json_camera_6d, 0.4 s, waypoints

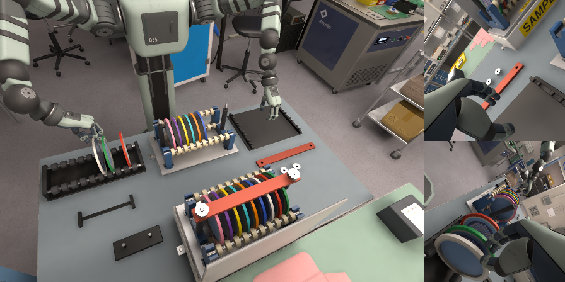R -380 -6 702, 1 74 68, 92 -28 29, 12, tips 12 27 104, 20 52 106, 5 52 106, -8 34 55. L 221 -113 912, -9 63 77, -41 -73 54, 41, tips 12 -13 104, 20 -66 105, 5 -66 105, -8 -34 55. Base. Camera 734, 9 -63 -77
{"right": {"position": [-0.380, -0.006, 0.702], "rotation": [-0.401, -0.619, 0.676, 0.916, -0.277, 0.290], "gripper": 0.012, "thumb": [0.012, 0.027, 0.104], "index": [0.020, 0.052, 0.106], "middle": [0.005, 0.052, 0.106], "ring": [-0.008, 0.034, 0.055]}, "left": {"position": [0.221, -0.113, 0.912], "rotation": [-0.906, 0.270, -0.326, -0.414, -0.730, 0.545], "gripper": 0.041, "thumb": [0.012, -0.013, 0.104], "index": [0.020, -0.066, 0.105], "middle": [0.005, -0.066, 0.105], "ring": [-0.008, -0.034, 0.055]}, "base": [0.000, 0.000, 0.000]}

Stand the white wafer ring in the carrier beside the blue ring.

{"right": {"position": [-0.381, 0.004, 0.718], "rotation": [-0.393, -0.622, 0.677, 0.919, -0.269, 0.287], "gripper": 0.012, "thumb": [0.012, 0.027, 0.104], "index": [0.020, 0.052, 0.106], "middle": [0.005, 0.052, 0.106], "ring": [-0.008, 0.034, 0.055]}, "left": {"position": [0.221, -0.113, 0.912], "rotation": [-0.906, 0.270, -0.326, -0.414, -0.729, 0.545], "gripper": 0.042, "thumb": [0.012, -0.013, 0.104], "index": [0.020, -0.066, 0.105], "middle": [0.005, -0.066, 0.105], "ring": [-0.008, -0.034, 0.055]}, "base": [0.000, 0.000, 0.000]}
